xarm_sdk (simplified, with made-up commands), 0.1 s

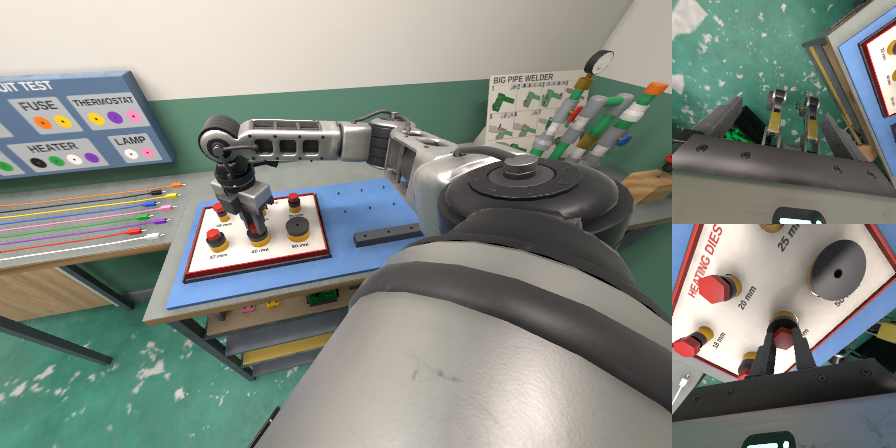R 454 -241 838, 0 0 -100, -98 -19 0, 24. L 361 136 1057, 0 0 -100, 0 -100 0, 110. Base. Head -53 46. Camera 88 -65 1216, 42 -56 -72, -80 -60 0
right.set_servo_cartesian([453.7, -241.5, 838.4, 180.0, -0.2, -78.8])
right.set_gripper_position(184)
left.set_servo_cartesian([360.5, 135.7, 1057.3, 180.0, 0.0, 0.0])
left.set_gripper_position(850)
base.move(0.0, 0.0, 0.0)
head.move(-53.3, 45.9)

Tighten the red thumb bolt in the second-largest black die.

right.set_servo_cartesian([453.4, -241.8, 838.4, 180.0, -0.2, -105.6])
right.set_gripper_position(0)
base.move(-0.1, 0.0, 0.0)
head.move(-53.2, 45.8)
